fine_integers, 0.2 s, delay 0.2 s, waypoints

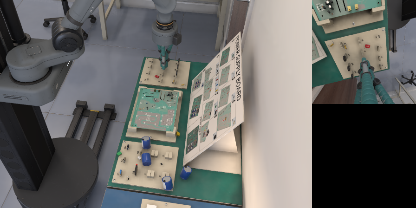R 523 231 835, 0 1 -100, -87 -49 -1, 2. Base. Camera 655 -861 1775, -10 67 -73, 99 15 0
52252,23067,83492,-27091,15776,20,209,0,0,0

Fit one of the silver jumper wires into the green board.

51990,22059,85527,-27088,15778,28,0,1,12,-1
